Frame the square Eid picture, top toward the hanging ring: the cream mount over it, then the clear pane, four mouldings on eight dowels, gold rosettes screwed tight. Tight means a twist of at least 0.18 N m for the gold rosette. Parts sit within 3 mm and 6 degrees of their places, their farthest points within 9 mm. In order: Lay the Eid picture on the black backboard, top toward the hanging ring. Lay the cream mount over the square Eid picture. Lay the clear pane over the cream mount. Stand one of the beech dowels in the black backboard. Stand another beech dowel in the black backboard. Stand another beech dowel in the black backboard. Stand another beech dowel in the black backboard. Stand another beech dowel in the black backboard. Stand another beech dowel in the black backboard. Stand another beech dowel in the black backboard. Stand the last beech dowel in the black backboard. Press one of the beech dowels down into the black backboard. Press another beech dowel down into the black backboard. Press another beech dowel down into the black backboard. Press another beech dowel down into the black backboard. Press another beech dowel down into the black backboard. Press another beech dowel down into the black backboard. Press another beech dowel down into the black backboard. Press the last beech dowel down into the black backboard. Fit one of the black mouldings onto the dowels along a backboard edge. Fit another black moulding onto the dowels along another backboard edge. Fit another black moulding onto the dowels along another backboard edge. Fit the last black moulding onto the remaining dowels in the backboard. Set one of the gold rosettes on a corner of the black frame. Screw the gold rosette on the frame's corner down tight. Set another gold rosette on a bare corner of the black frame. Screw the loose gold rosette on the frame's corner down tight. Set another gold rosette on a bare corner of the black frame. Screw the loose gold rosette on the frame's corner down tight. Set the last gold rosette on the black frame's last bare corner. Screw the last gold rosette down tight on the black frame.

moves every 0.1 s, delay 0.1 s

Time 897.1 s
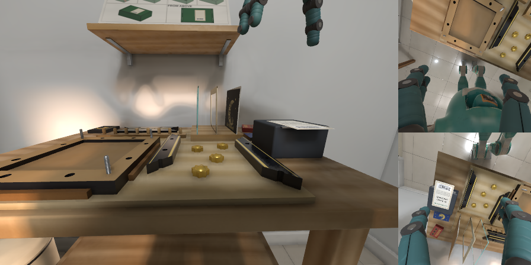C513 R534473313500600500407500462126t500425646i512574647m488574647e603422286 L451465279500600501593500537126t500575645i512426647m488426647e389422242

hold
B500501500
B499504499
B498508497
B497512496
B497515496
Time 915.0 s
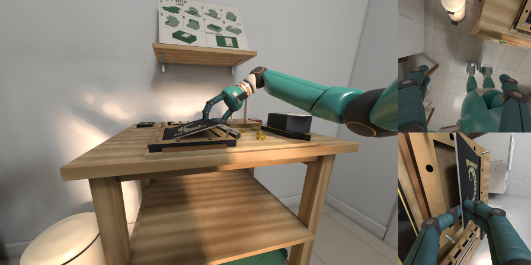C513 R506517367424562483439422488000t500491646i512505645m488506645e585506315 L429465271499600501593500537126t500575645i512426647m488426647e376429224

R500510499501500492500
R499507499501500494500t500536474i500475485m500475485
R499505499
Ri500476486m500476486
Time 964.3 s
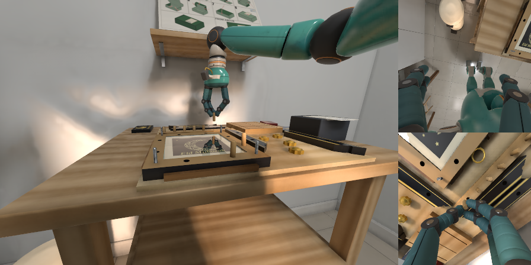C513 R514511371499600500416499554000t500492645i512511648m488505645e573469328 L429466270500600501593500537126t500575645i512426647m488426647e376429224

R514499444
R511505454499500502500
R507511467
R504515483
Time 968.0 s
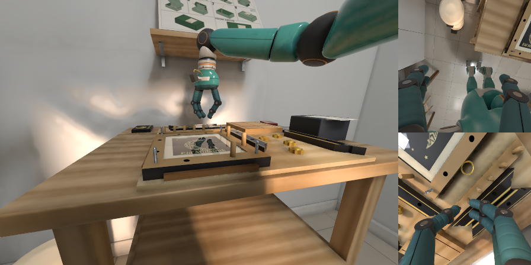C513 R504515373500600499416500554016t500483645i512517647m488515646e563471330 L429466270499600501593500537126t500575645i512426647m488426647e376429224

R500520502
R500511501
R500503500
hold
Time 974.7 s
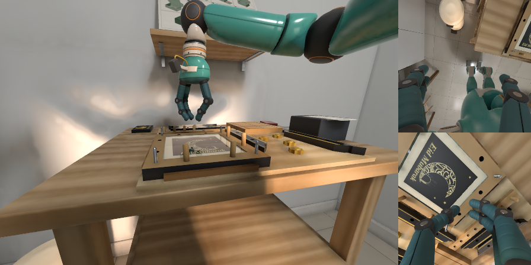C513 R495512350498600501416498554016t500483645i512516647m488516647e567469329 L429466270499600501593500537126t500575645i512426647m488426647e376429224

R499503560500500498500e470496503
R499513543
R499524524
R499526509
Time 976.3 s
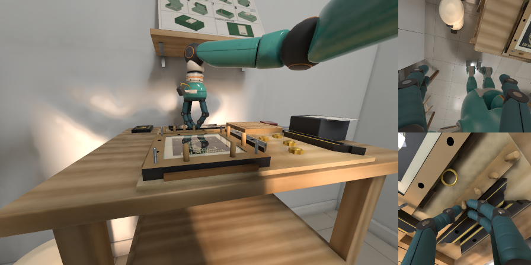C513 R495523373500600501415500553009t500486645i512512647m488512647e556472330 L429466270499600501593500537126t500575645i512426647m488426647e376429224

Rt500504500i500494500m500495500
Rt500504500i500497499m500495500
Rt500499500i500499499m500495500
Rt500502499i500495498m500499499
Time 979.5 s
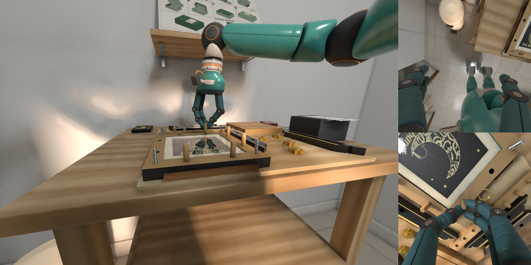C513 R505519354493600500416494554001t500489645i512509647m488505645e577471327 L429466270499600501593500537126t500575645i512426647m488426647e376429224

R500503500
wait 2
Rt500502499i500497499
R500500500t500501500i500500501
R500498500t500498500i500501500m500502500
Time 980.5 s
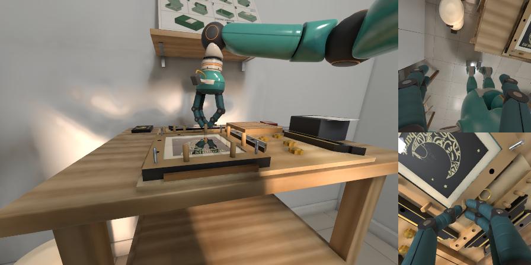C513 R505517354493600500416494554006t500487645i512511647m488508645e577471327 L429466270499600501593500537126t500575645i512426647m488426647e376429224

R474488523500500497500t500498500m500506501
R462494532500500496500i500501500
R458502535500500495500
R469514526
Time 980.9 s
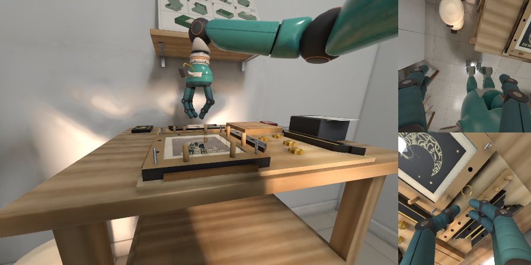C513 R495512363497600500416497554015t500483645i512516647m488515646e562469330 L429466270499600501593500537126t500575645i512426647m488426647e376429224

R483524514501500498500e474506500
R494526507e493508499
R499520502
R500511500
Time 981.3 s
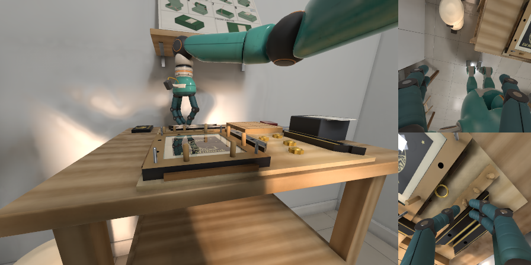C513 R486520371501600500416501554016t500483645i512516647m488515646e547470330 L429466270499600501593500537126t500575645i512426647m488426647e376429224

hold
R500500500
hold
hold
hold
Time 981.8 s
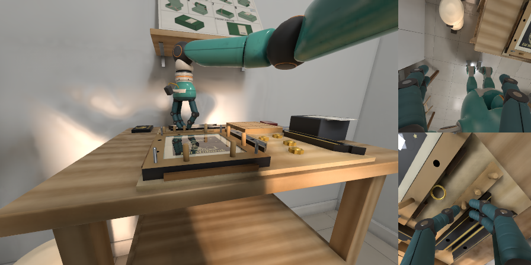C513 R486523371501600500416500554016t500483645i512516647m488515646e548472330 L429465270499600501593500537126t500575645i512426647m488426647e376429224

hold
R501500500
R502501501
R502501501
R501500500
hold
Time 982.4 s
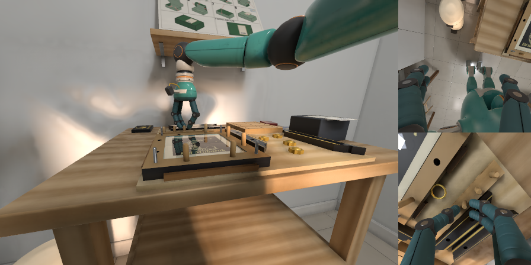C513 R487523371500600500416500554016t500483645i512516647m488515646e548472330 L429466270499600501593500537126t500575645i512426647m488426647e376429224

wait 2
Rt500505500i500494500m500496500
R500501500
Rt500505500i500494500m500496500
Rt500505500i500494499m500496500
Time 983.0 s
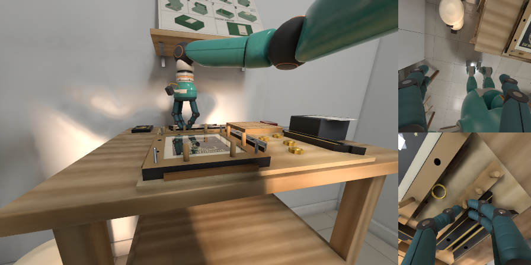C513 R487523371500600500416500554010t500486645i512513647m488513646e548472330 L429466270499600501593500537126t500575645i512426647m488426647e376429224

R500501499t500505500i500494499m500496500
Rt500499500i500499500m500496501
Rt500499499m500496500
Rm500495500
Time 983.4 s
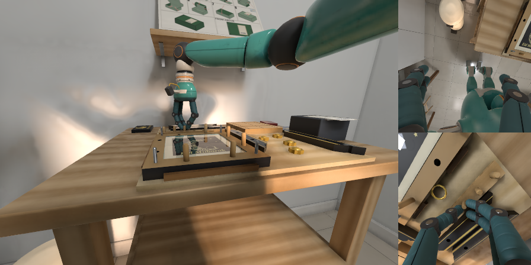C513 R486523371500600500416500554003t500489646i512510647m488509646e548472330 L429466270499600501593500537126t500575645i512426647m488426647e376429224

Rt500505499i500496499m500499499
Rt500506499i500495498m500499499
R500499500t500505499m500501499
R500491500
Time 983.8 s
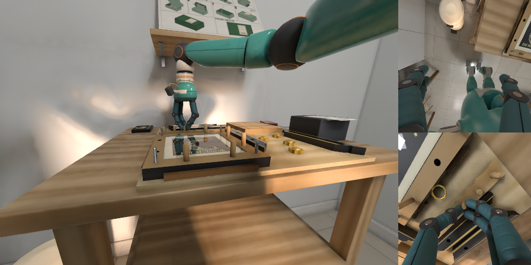C513 R487524371500600500416500554001t500490645i512510647m488506646e549472330 L429466270499600501593500537126t500575645i512426647m488426647e376429224

R500481499
R499470493
R497466482
R494477461500500501500
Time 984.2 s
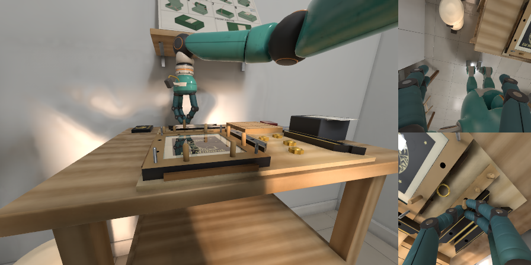C513 R486516370500600500416500554001t500490645i512510647m488507645e549469330 L429466270499600501593500537126t500575645i512426647m488426647e376429224

R492492442500500502500e521500500
R491499433500500502500e517502500
R491499431499500502500i500494498m500499500e509503500
R491500431e501503500
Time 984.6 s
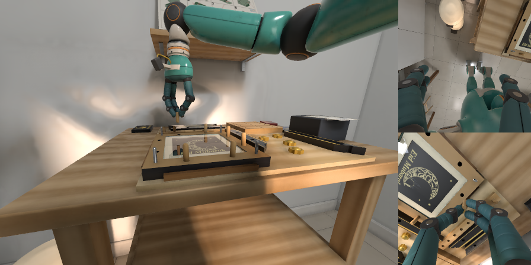C513 R483510348498600501416497553001t500490645i512510647m488507645e555467330 L429465270500600501593500537126t500575645i512426647m488426647e376429224

R491501433499500502500t500504498i500493497
R492505443t500505498m500498499
R494509457
R496513476498500501500i500493497
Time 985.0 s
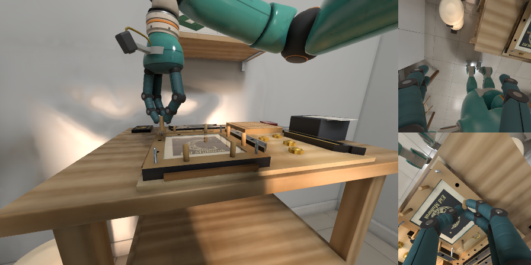C513 R479510320495600501416495553000t500491645i512510647m488506645e554468330 L429466270500600501593500537126t500575645i512426647m488426647e376429224

R498516492
R500511500
R500504500500500500500
hold
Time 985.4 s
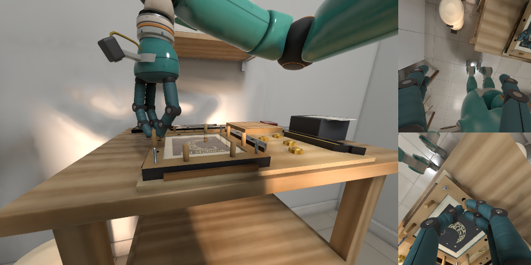C513 R478515313494600499416495553000t500491645i512510647m488505645e553472330 L429466270499600501593500537126t500575645i512426647m488426647e376429224

R500500500
hold
hold
hold
R499502501496500497500
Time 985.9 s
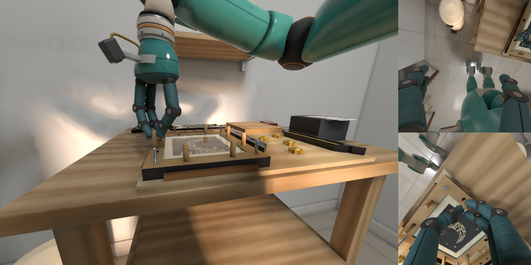C513 R478516313494600500416495554000t500491645i512510647m488505645e553472330 L429466270499600501593500537126t500575645i512426647m488426647e376429224

R499503502493500494500
R499505502
R500506501
R501506500
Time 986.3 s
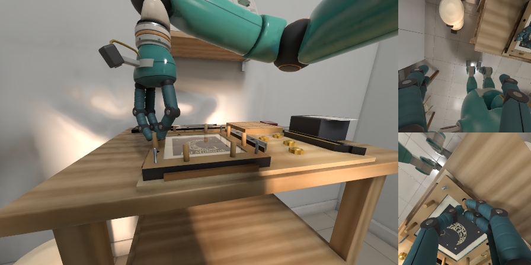C513 R478517314500600493416503554000t500491645i512510647m488505645e551473330 L429466270499600501593500537126t500575645i512426647m488426647e376429224

R500505500500500500500
R500504500
R500503500
hold
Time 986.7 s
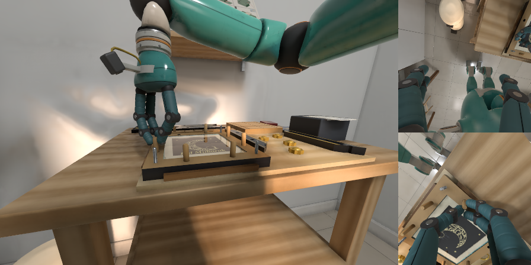C513 R478519314500600493416503554000t500491645i512510647m488505645e551474330 L429466270499600501593500537126t500575645i512426647m488426647e376429224

R500501500
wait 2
R500500500t500502499i500496498
R500499500t500501500i500500501
R500498500t500498500i500501500m500502500
R500496500t500497500i500503500m500503500
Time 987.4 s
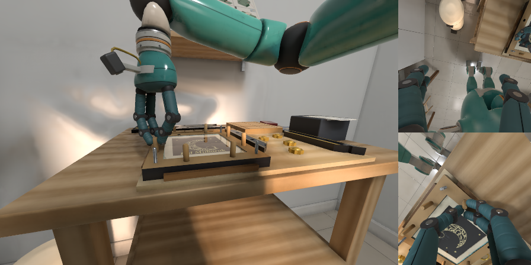C513 R478519314500600493416503554001t500490645i512511648m488505645e551474330 L429466270499600501593500537126t500575645i512426647m488426647e376429224

R500490500t500496500i500503499m500505500
R500484503t500494500i500505499m500507501
R499484518i500504499m500507501e501480500
R499487536501500500500i500502500m500506502e505478500
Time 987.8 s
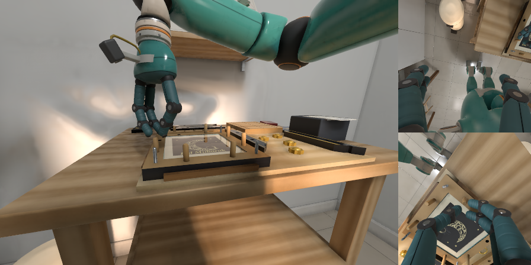C513 R478514315500600493416503554010t500485645i512515647m488510645e551472330 L429466270499600501593500537126t500575645i512426647m488426647e376429224

R499493552502500500500m500504501e501487500
R498498561502500500500m500503501e496496500
R498500566503500500500e490497500
R499501566503500500500e487497499
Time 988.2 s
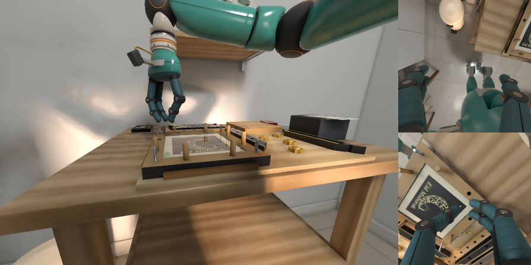C513 R478511339500600496416502554016t500483645i512516647m488515646e551465330 L429465270499600501593500537126t500575645i512426647m488426647e376429224

R499502564503500500500e479497499
R498503559503500500500e476497497
R498514542
R499524524502500500500
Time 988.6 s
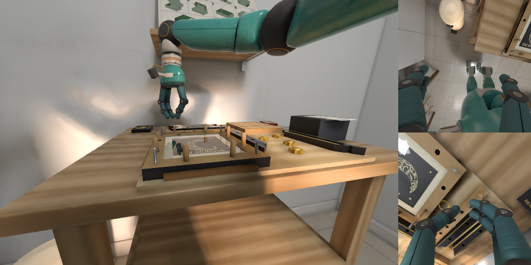C513 R477513365501600499416501554016t500483645i512516647m488516647e543465330 L429466270499600501593500537126t500575645i512426647m488426647e376429224

R500527510
R500521502
R500511500
hold
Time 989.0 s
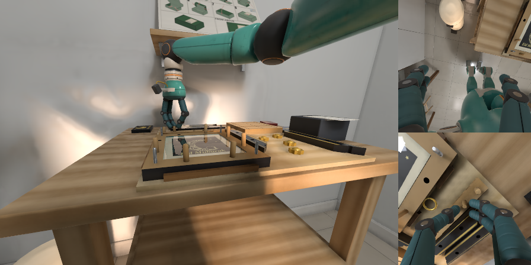C513 R477523369501600500416501554016t500483645i512516647m488516647e540469329 L429466270499600501593500537126t500575645i512426647m488426647e376429224

R499500500
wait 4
R501501500t500505500i500494500m500495500
R501502500
R501502500t500505500i500494499m500495500
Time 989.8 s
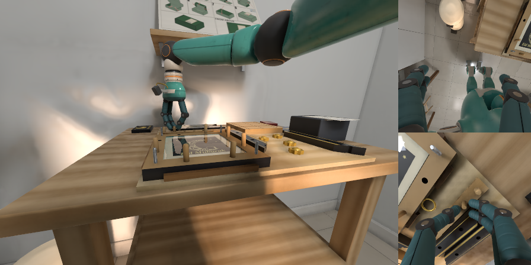C513 R477523369500600500416500554012t500485645i512514647m488514647e540470329 L429466270499600501593500537126t500575645i512426647m488426647e376429224

Rt500505500i500494499m500495500
Rt500505500i500494500m500495500
Rt500499500i500499500m500495500
Ri500500499m500495500
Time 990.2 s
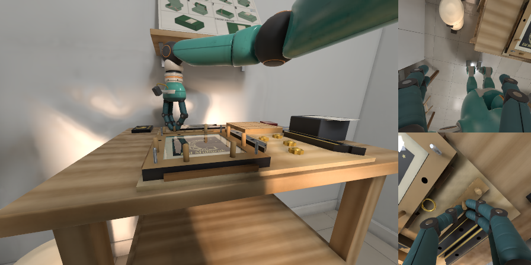C513 R478524369500600500416500554003t500489646i512510648m488508647e540470329 L429466270499600501593500537126t500575645i512426647m488426647e376429224

Rt500504498i500496498m500499499
Rt500509497i500494498m500498498
hold
R500499500t500506498i500493498
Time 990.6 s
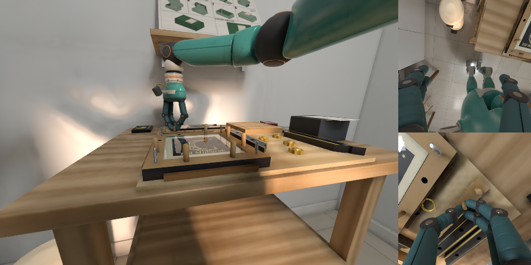C513 R478524369501600500416500554000t500491645i512510647m488505645e540470329 L429466270499600501593500537126t500575645i512426647m488426647e376429224

R500492500t500504499
R500483499i500492497
R500472496
R499466490
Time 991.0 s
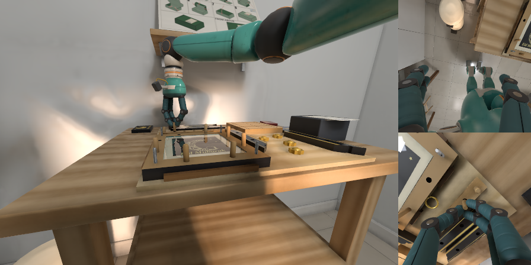C513 R478519369501600500416500554000t500491646i512511648m488504645e540469329 L429466270499600501593500537126t500575645i512426647m488426647e376429224

R497475470500500502500e514488502
R495489450500500503500e523496503
R495497441500500502500e521502502
R495500441500500502500e515503501
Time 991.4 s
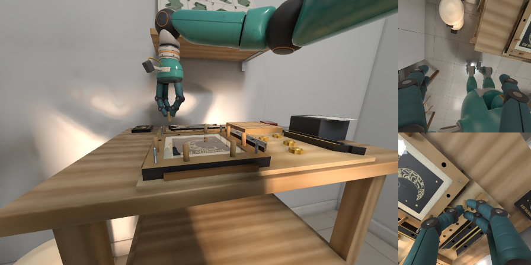C513 R476510354498600501416498554000t500491646i512511648m488504645e546464330 L429465270500600501593500537126t500575645i512426647m488426647e376429224

R495505451499500502500
R497510465499500502500
R498515481
R499515494
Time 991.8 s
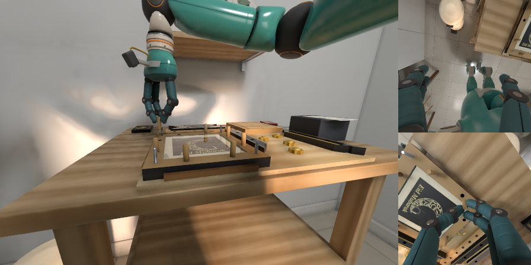C513 R474512335495600501416495554000t500491646i512511648m488504645e551466330 L429466270500600501593500537126t500575645i512426647m488426647e376429224

R500510499
hold
hold
hold
hold
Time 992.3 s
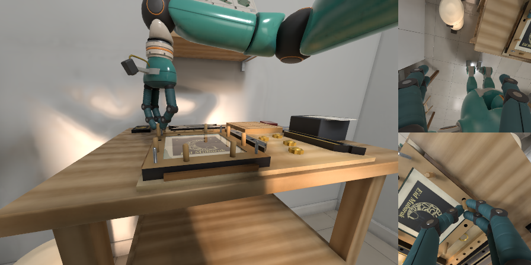C513 R474516334494600500416495554000t500491646i512511648m488504645e551468330 L429466270499600501593500537126t500575645i512426647m488426647e376429224

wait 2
R500502500500500499500
R500503500501500498500
R499505500
R500506500
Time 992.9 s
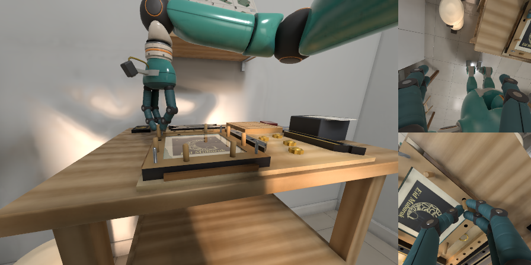C513 R474517334496600501416496554000t500491646i512511648m488504645e550468330 L429466270499600501593500537126t500575645i512426647m488426647e376429224

R500506500
R500504500
R500504500
R500503500
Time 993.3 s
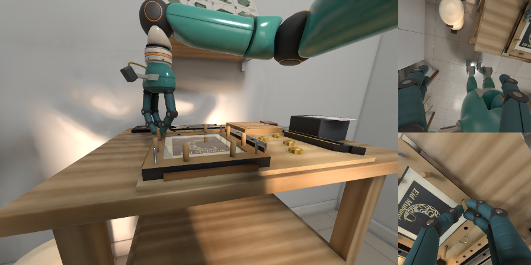C513 R474519334496600501416496554000t500491646i512511648m488504645e550470330 L429466270499600501593500537126t500575645i512426647m488426647e376429224

R500502500
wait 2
R500500500t500503499i500494498
R500499500t500501499i500498499
R500498500t500499500i500501500m500501500
R500496500t500498500i500502500m500503500
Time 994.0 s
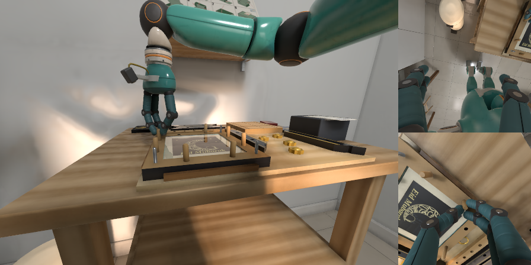C513 R474519334496600501416496554000t500491646i512511648m488504645e550470330 L429466270499600501593500537126t500575645i512426647m488426647e376429224

R500491500t500497500i500503500m500504500
R500486503t500496500i500504500m500505501
R498484514500500499500t500494500i500504499m500507501
R495486528m500507501
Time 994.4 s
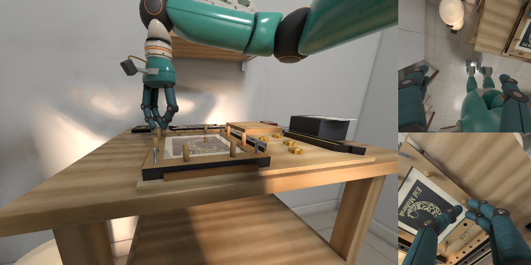C513 R474515335496600501416496554008t500487646i512515648m488508645e550468330 L429466270499600501593500537126t500575645i512426647m488426647e376429224

R492492543499500498500i500501499m500506501
R490498553e474493497
R490503555500500498500e468494495
R491506551e466497493
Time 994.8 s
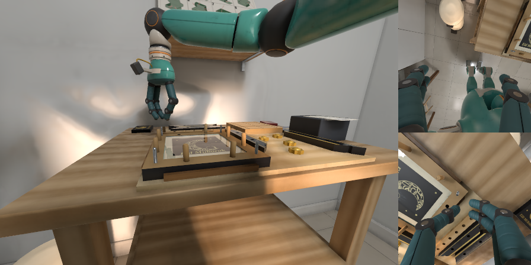C513 R471512355499600500416499554015t500483646i512516647m488515646e542465329 L429466270499600501593500537126t500575645i512426647m488426647e376429224

R494516533
R497524516
R499525506
R499518502
